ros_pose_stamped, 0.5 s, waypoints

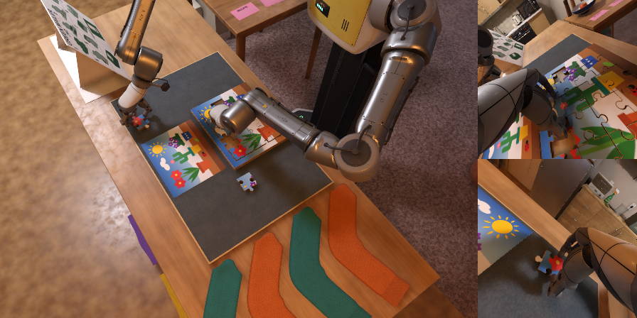R 767 -213 861, 1 0 -100, 99 12 1, 26, tips 15 21 122, 17 78 123, 7 47 78, -11 44 69. L 529 0 879, -7 -1 -100, -3 100 0, 30, tips 14 -19 123, 17 -82 124, 7 -47 71, -11 -46 63. Base. Camera 883 606 1896, -27 -41 -87, -83 56 0
right_pose: {position: {x: 0.7674, y: -0.2133, z: 0.8606}, orientation: {x: 0.664, y: 0.748, z: 0.003, w: 0.003}}
right_gripper: {position: 0.0257}
right_thumb: {thumb_x: 0.0148, thumb_y: 0.0206, thumb_z: 0.1222}
right_index: {index_x: 0.0173, index_y: 0.0779, index_z: 0.1233}
right_middle: {middle_x: 0.0069, middle_y: 0.0472, middle_z: 0.0779}
right_ring: {ring_x: -0.0106, ring_y: 0.0438, ring_z: 0.0692}
left_pose: {position: {x: 0.5291, y: -0.0002, z: 0.8789}, orientation: {x: 0.014, y: -0.999, z: 0.002, w: 0.033}}
left_gripper: {position: 0.0298}
left_thumb: {thumb_x: 0.0144, thumb_y: -0.0186, thumb_z: 0.1230}
left_index: {index_x: 0.0165, index_y: -0.0818, index_z: 0.1238}
left_middle: {middle_x: 0.0071, middle_y: -0.0474, middle_z: 0.0714}
left_ring: {ring_x: -0.0110, ring_y: -0.0456, ring_z: 0.0628}
base: {forward: 0.0000, left: 0.0000, turn_left: 0.000}

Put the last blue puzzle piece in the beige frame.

right_pose: {position: {x: 0.7670, y: -0.2141, z: 0.8678}, orientation: {x: 0.664, y: 0.748, z: 0.002, w: 0.001}}
right_gripper: {position: 0.0107}
right_thumb: {thumb_x: 0.0158, thumb_y: 0.0299, thumb_z: 0.1203}
right_index: {index_x: 0.0190, index_y: 0.0680, index_z: 0.1207}
right_middle: {middle_x: 0.0069, middle_y: 0.0472, middle_z: 0.0725}
right_ring: {ring_x: -0.0106, ring_y: 0.0448, ring_z: 0.0643}
left_pose: {position: {x: 0.5343, y: 0.0102, z: 0.8853}, orientation: {x: 0.018, y: -1.000, z: 0.003, w: 0.018}}
left_gripper: {position: 0.0303}
left_thumb: {thumb_x: 0.0137, thumb_y: -0.0184, thumb_z: 0.1224}
left_index: {index_x: 0.0164, index_y: -0.0825, index_z: 0.1238}
left_middle: {middle_x: 0.0071, middle_y: -0.0475, middle_z: 0.0793}
left_ring: {ring_x: -0.0109, ring_y: -0.0431, ring_z: 0.0707}
